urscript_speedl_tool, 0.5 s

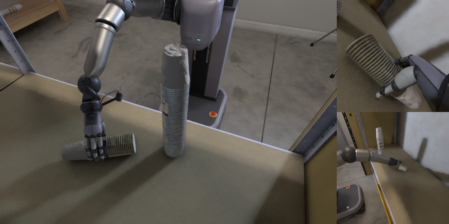R -221 552 361, 4 97 -25, 14 -26 -96, 81, tips 12 -11 103, 18 89 104, 4 89 105, -11 90 102. Camera 588, -1 73 68, 100 1 0

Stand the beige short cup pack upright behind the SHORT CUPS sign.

speedl(in_tool([0.000, -0.001, 0.002, 0.00, 0.00, 0.00]), a=5)
rq_move(9)
set_thumb([0.000, 0.011, 0.002])
set_index([0.000, -0.010, 0.002])
set_middle([0.000, -0.010, 0.000])
set_ring([0.000, -0.010, 0.000])
